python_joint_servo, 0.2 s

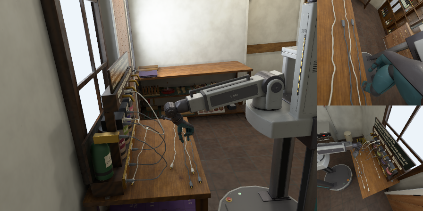R joints -3 80 64 -10 -108 138, 506 -8 114, -2 24 -97, -76 -64 -14, 14, tips 15 24 122, 15 70 123, 6 36 87, -9 31 78, -18 32 70. Torso joints 686. Base. Camera 621 1229 798, 2 -94 -34, -100 1 -8
arm.servo_j([-0.047, 1.389, 0.064, -0.181, -1.892, 2.401])
arm.gripper.move(0.014)
arm.move_thumb(0.015, 0.024, 0.122)
arm.move_index(0.015, 0.070, 0.123)
arm.move_middle(0.006, 0.036, 0.087)
arm.move_ring(-0.009, 0.031, 0.078)
arm.move_little(-0.018, 0.032, 0.070)
torso.move(0.686)
base.move(0.000, 0.000, 0.000)

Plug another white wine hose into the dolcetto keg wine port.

arm.servo_j([-0.001, 1.374, 0.074, -0.099, -1.905, 2.397])
arm.move_index(0.015, 0.071, 0.123)
arm.move_little(-0.018, 0.032, 0.071)
